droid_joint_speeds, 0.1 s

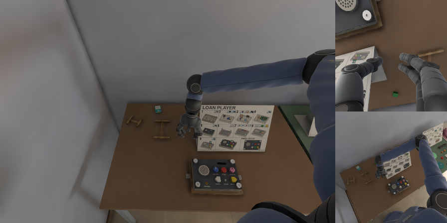R joints 79 48 -105 111 -71 -15 94, 635 -267 122, -1 0 -100, 54 84 0, 42, tips 0 -33 177, 15 31 178, -15 31 178. Torso joints 908. Base. Camera 135 -25 923, 66 -15 -74, -23 -97 0

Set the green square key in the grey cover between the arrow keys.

[-0.03, -0.21, 0.10, -0.51, 0.00, 0.15, -0.09, 0.73, 0.000, 0.000, 0.000, 0.000, 0.000, 0.000, 0.000, 0.000, 0.000, 0.000, 0.000, 0.000, 0.00]
